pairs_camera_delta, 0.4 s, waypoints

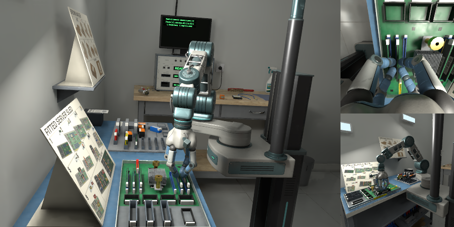R 32 201 1070, -6 97 22, -78 -19 59, 16, tips 0 -18 157, 17 0 158, 0 17 157, -17 0 158. Base. Camera 486, 7 -97 -22

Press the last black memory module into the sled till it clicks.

position x=-10 y=-38 z=+16 rotation rx=-0.1 ry=+0.2 rz=+0.1 grip=+1 thumb thumb_x=+0 thumb_y=+0 thumb_z=+0 index index_x=+0 index_y=+0 index_z=+0 middle middle_x=+0 middle_y=+0 middle_z=+0 ring ring_x=+0 ring_y=+0 ring_z=+0 | base forward=+0 left=+0 turn_left=+0.0
